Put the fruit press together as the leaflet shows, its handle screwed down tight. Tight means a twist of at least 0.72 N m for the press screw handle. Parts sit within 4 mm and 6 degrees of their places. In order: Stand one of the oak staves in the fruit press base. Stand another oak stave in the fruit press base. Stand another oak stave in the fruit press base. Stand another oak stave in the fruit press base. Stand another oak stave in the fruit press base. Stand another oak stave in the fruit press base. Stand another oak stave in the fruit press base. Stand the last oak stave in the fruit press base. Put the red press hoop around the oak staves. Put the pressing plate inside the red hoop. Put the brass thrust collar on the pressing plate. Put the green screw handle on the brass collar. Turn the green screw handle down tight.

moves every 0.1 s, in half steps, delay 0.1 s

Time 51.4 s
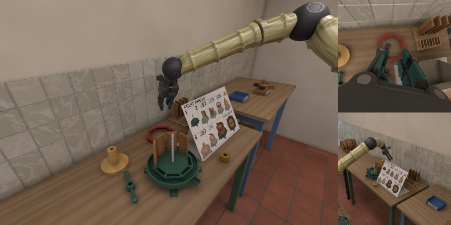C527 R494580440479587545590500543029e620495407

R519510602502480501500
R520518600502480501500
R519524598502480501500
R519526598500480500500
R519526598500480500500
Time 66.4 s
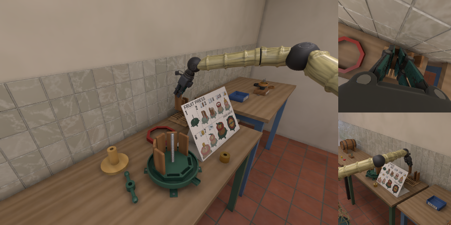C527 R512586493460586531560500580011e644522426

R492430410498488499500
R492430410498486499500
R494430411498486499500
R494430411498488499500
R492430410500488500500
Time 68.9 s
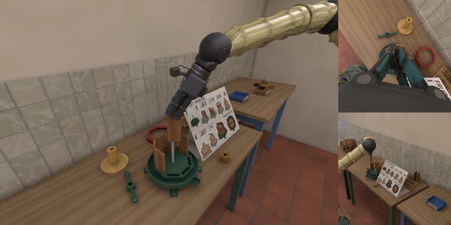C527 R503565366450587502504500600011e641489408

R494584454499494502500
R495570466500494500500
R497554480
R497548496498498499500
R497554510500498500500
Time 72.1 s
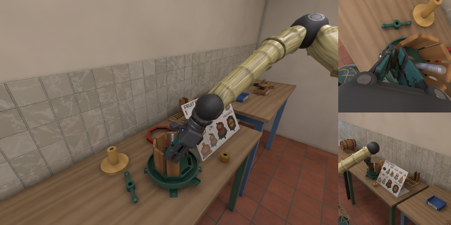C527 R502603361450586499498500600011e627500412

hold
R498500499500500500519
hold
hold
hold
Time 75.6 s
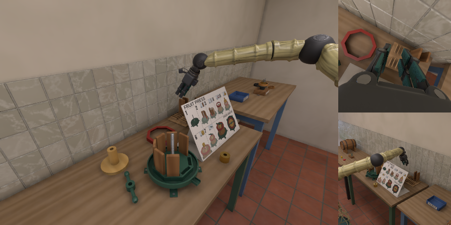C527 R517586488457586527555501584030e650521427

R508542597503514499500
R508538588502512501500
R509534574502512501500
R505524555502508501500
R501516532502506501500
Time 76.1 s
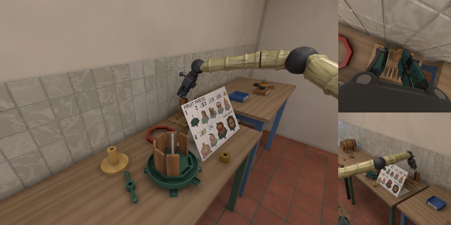C527 R520596512461586532564500577030e642531429

R499506515
R500502504
hold
hold
R498498499
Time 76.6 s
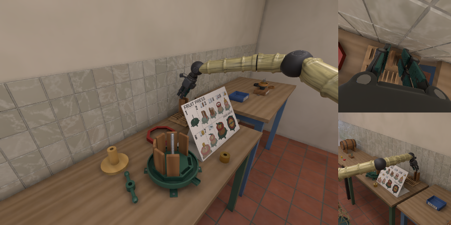C527 R520598516461586533565500576030e641532429

hold
R498500499
R498514499
R496530498
R496538498
R499538497
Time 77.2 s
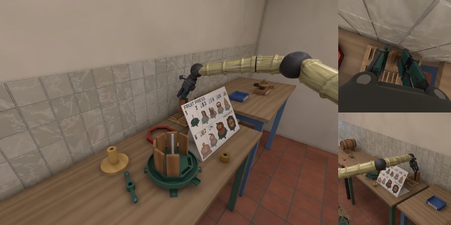C527 R519605516461586533565500576030e640535429

R501532498
R501522498500500500469
R499510497
hold
hold
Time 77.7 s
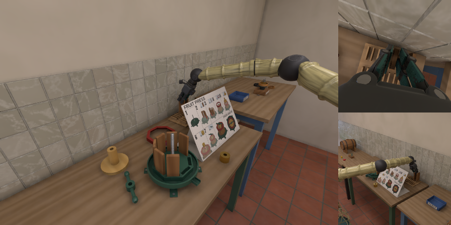C527 R519609516461586533565500576011e640537430

R500496500
R500482500
R499460497
R498436483500496500500
R497420467500490500500
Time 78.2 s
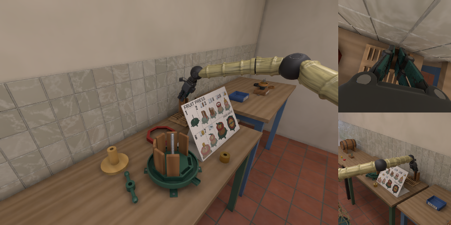C527 R519601514461586533564500576011e641533429

R499418445500484500500
R498422427500478500500
R496426417500476500500
R496430412498474499500
R496432412498474499500
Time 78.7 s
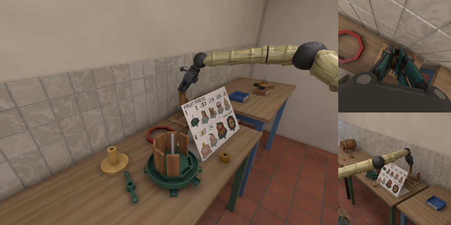C527 R519580495455586525548500587011e652522427

R496430412498474499500
R498430413498474499500
R496430412498474499500
R495430414500474500500
R495430414500474500500
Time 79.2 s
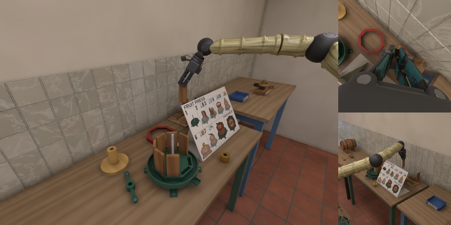C527 R518561472451586514526499597011e660514424

R496430412498474499500
R496430412498474499500
R496430412498474499500
R497432410498474499500
R495444405500472500500
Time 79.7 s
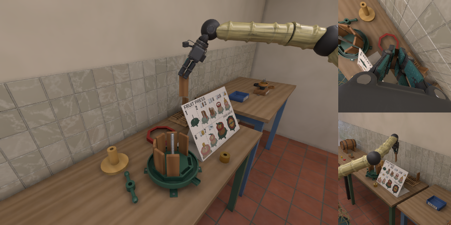C527 R517541445449586500500499600011e663508421

R495462396500468500500
R495478392498468499500
R495492389498468499500
R495502389497466501500
R495508389497466501500
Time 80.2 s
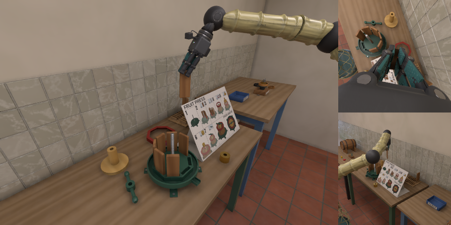C527 R516537416451586485470499595011e664506421

R496526394498468499500
R494548402500470500500
R495564410498472499500
R498570413498474499500
R497574415497476501500
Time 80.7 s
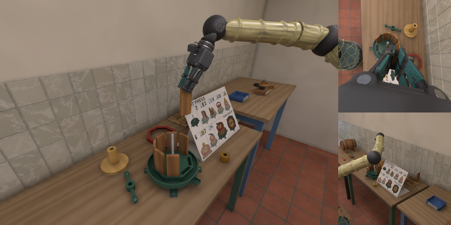C527 R516552390457586473446499584011e660510423

R496576417497476501500
R496582426500478500500
R497588436500480500500
R499594445500482500500
R500598453498486499500
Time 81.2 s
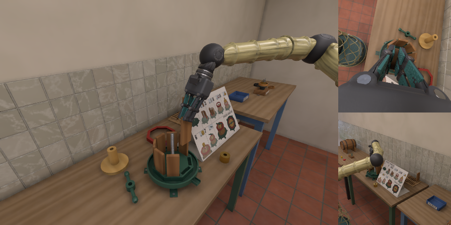C527 R515573373462586466432500574011e652519426

R499592463500490500500
R498582474500492500500
R499560484
R501538494
R503520499
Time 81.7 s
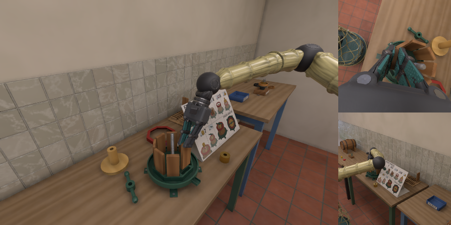C527 R515593367465586463428500569011e648527428

R500510500
hold
hold
hold
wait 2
R501500498
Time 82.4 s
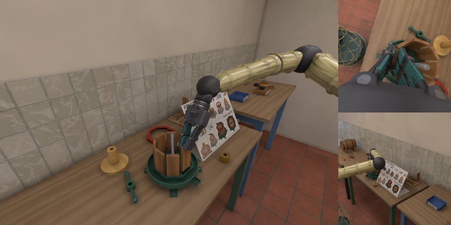C527 R515594367465586464428500570011e647527429

R504504497
R503508499
R502510501500498500500
R500512500
R501510498
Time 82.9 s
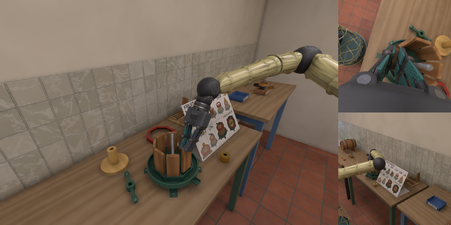C527 R515597367465586463428500569011e648529429

R501510498
R500510500
R500510500
R500510500
R500510500
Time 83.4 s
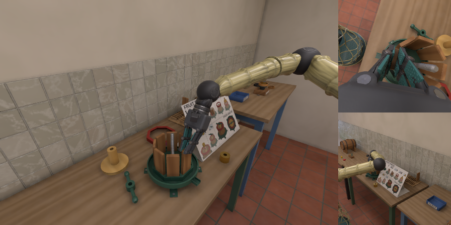C527 R515600367465586463428500569011e647530429

R500510500
R500512500
R500510500
R501508498
hold
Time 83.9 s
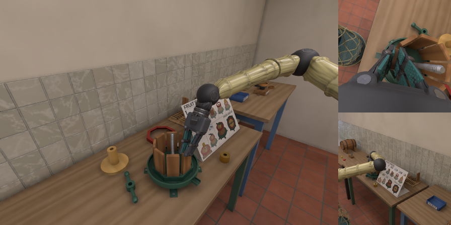C527 R516602367465586463428500569011e647531430

R500502500
hold
hold
R500500500500500500519
hold
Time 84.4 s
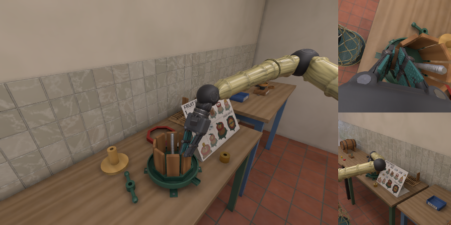C527 R516602367465586463428500569015e647531430

hold
hold
R499494497
R499476497
R499454502
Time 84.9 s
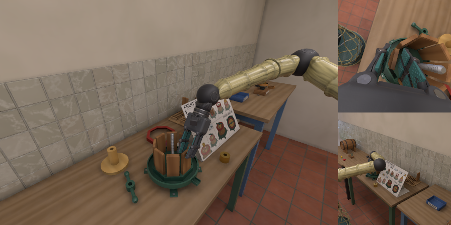C527 R515599367465586463428500569030e647530429

R500428509500504500500
R502412519501506498500
R503412542500512500500
R504422565500518500500
R506430584500522500500
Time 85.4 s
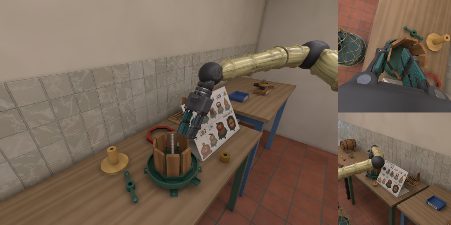C527 R516579376462586467434500575030e654522427

R506436589500526500500
R505440590500526500500
R506442593500526500500
R506456598500528500500
R505470604500530500500
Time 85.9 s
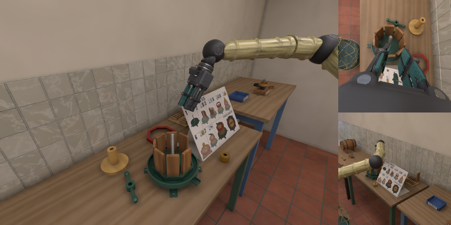C527 R518563402454586477455500589030e664517425

R507486607501530498500
R507496607503530499500
R506500609502532501500
R508502610502532501500
R508504610502530501500
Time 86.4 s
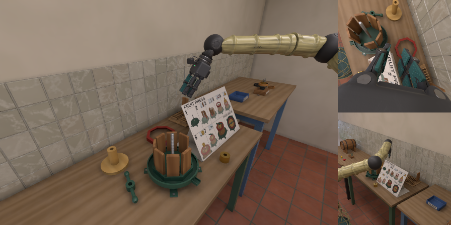C527 R520561435450586492485500599030e669517425

R506510609500530500500
R506524607501532498500
R506538602503530499500
R505542599502528501500
R507544600502530501500
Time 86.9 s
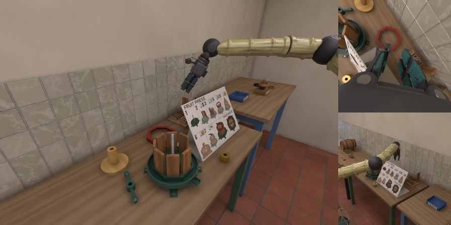C527 R522568462449586504510501599030e667519426

R506546600503530499500
R507548600503528499500
R505546599502528501500
R505546599502530501500
R505546599503530499500
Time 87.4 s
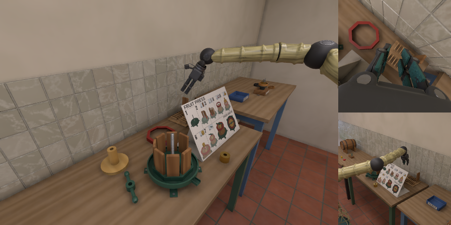C527 R524580490452586518537501593030e660524428

R505546599503528499500
R505546599502528501500
R508546597502528501500
R505546586503524499500
R503542569503520499500
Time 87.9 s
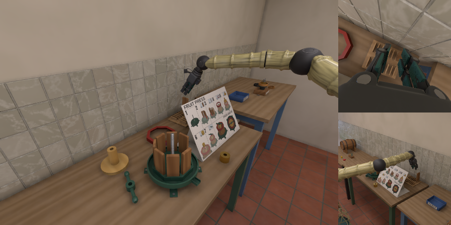C527 R526594519459586530560501580030e648532430

R499532545503514499500
R501520525502510501500
R499510511
R498506504
R497502501501500498500
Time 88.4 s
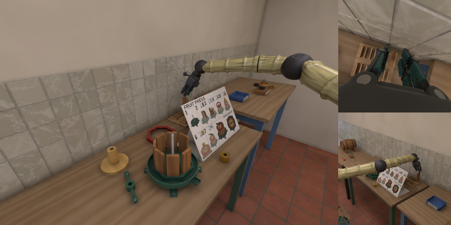C527 R526598524461586533565501576030e643536430

hold
hold
R501498498
R501510498
R501528498502500501500
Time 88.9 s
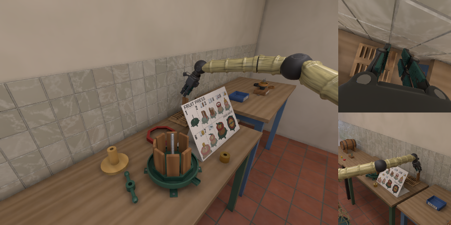C527 R526600524461586533565500576030e642536430

R500540500
R500540500
R501534498
R499524497500500500469
R499512497
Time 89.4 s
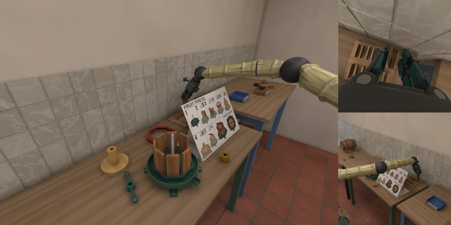C527 R527609524461586533565500576022e643540431

hold
hold
hold
R498486499
R499464497
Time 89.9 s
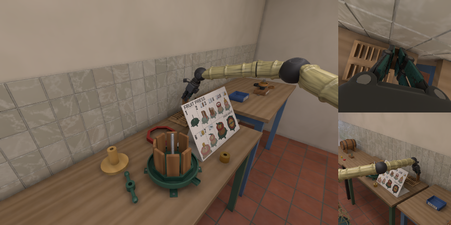C527 R527608524461586533565500576011e643540431

R500438487500502500500
R503418472500504500500
R504412453500508500500
R505416430500510500500
R506422420500512500500
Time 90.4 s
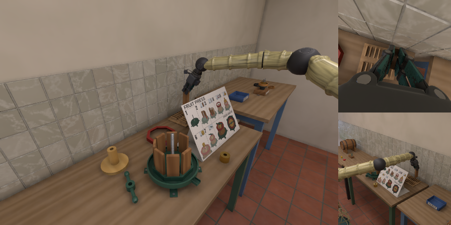C527 R527588514463585536569500572011e650526428

R508424419498514499500
R507426418498514499500
R506426415498512499500
R508424416498512499500
R507424418498514499500
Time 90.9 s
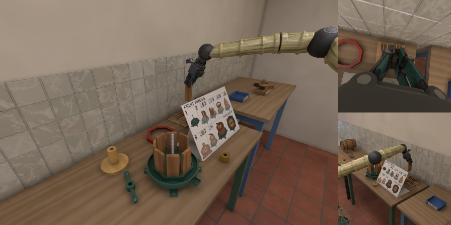C527 R530568492467585540578500563011e659507421

R505424417498514499500
R505426417498514499500
R506426415498514499500
R506424415498514499500
R504428414498514499500
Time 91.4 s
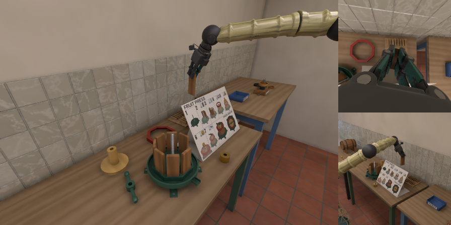C527 R532547469473586544585500552011e664492412

R504434410500514500500
R505452403500516500500
R505474395498516499500
R503490391499518497500
R502498388498518499500
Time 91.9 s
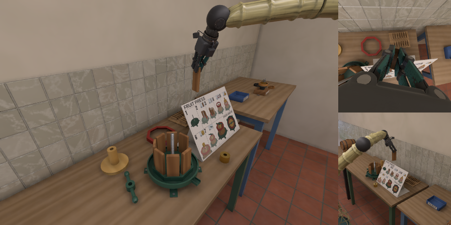C527 R534537439481585548593500537011e665478401

R500502387498518499500
R500504387498518499500
R498520395498518499500
R494542402498516499500
R493562413498514499500
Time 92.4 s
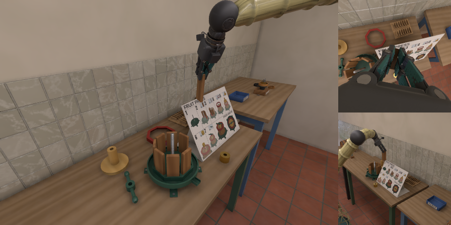C527 R534543411489586551598500521011e658468391

R492576419498512499500
R490582425498512499500
R487582426500512500500
R482584430500512500500
R479584433498510499500
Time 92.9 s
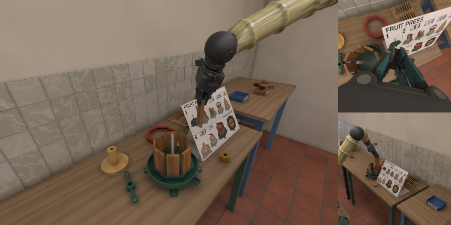C527 R530566391495585552600500510011e642464385

R472588441497510501500
R463590449499510502500
R462586465500508500500
R467580481500506500500
R480564492
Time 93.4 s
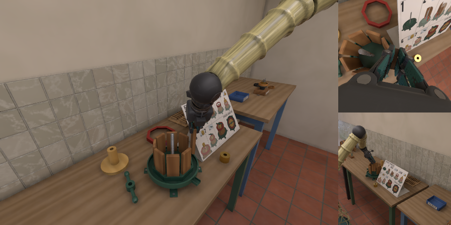C527 R522587381499586552600500502011e617469381

R492544498
R498524499
R501510498
hold
hold
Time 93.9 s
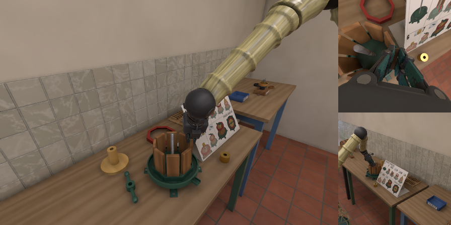C527 R521594381499586552600500502011e613472382

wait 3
R498500499
R498506499
R500510500500502500500
R500510500
R501510498
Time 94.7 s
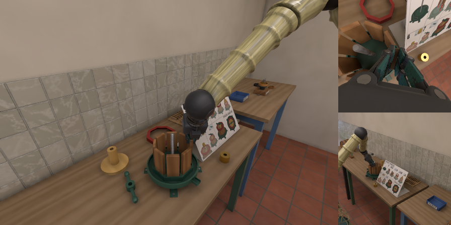C527 R521596381499586552600500501011e611473382

R501510498
R500510500
R500510500
R500510500
R501510498
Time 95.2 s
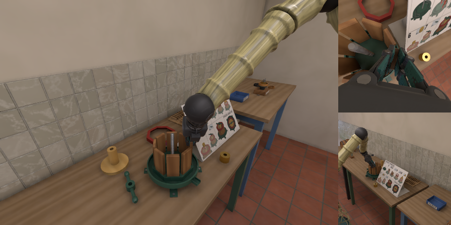C527 R521599381499586552600500501011e610474382

R499510497
R498510499
R500510500
R500510500
R500508500
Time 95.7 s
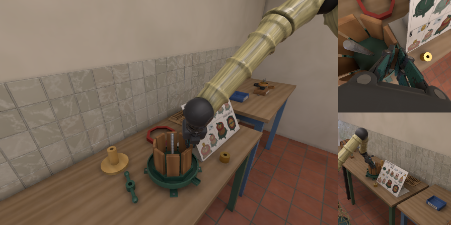C527 R521602381499586552600500501011e608475383

R500504500
hold
hold
R500500500500500500519
hold
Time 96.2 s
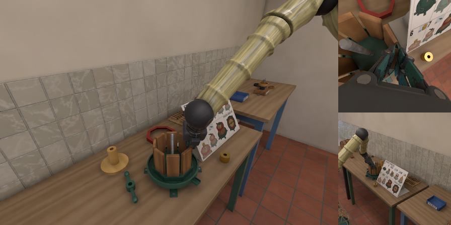C527 R521603381499586552600500501014e608475383

hold
hold
R501496498
R501480498
R500458500
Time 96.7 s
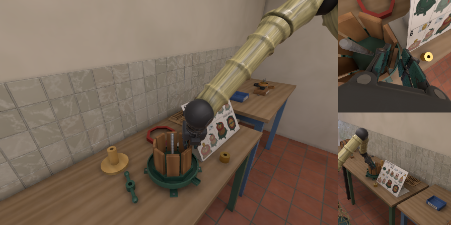C527 R521600381499586552600500501030e609475383

R495430506
R489412512500500500514
R481414524
R470430536
R458464550503500499500
